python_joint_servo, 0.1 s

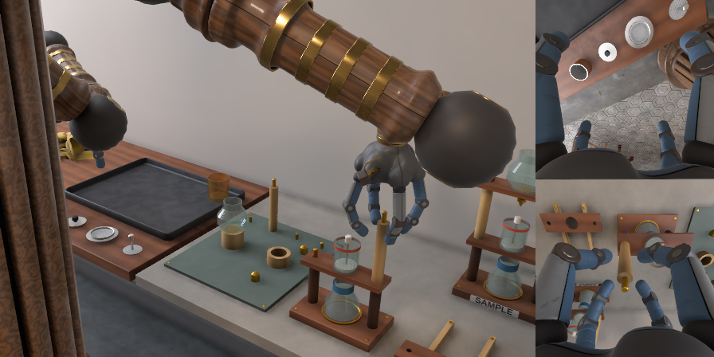R joints 101 68 -109 119 61 -85 -6, 438 -525 1025, 0 0 -100, 87 49 0, 60, tips 0 -39 179, 40 0 179, 0 40 178, -40 0 179. L joints -54 43 94 112 -44 -103 36, 560 331 995, 0 0 -100, 0 -100 0, 195, tips 0 110 179, 110 0 179, 0 -110 179, -110 0 179. Torso joints 564. Base. Camera -626 -664 1592, 86 31 -41, 35 -94 2
right.servo_j([1.755, 1.189, -1.901, 2.082, 1.070, -1.488, -0.100])
right.gripper.move(0.060)
right.move_thumb(0.000, -0.039, 0.179)
right.move_index(0.040, 0.000, 0.179)
right.move_middle(0.000, 0.040, 0.178)
right.move_ring(-0.040, 0.000, 0.179)
left.servo_j([-0.939, 0.747, 1.633, 1.948, -0.770, -1.803, 0.633])
left.gripper.move(0.195)
left.move_thumb(0.000, 0.110, 0.179)
left.move_index(0.110, 0.000, 0.179)
left.move_middle(0.000, -0.110, 0.179)
left.move_ring(-0.110, 0.000, 0.179)
torso.move(0.564)
base.move(0.000, 0.000, 0.000)

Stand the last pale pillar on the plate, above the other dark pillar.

right.servo_j([1.742, 1.218, -1.854, 2.118, 1.118, -1.524, -0.076])
right.move_middle(0.000, 0.041, 0.179)
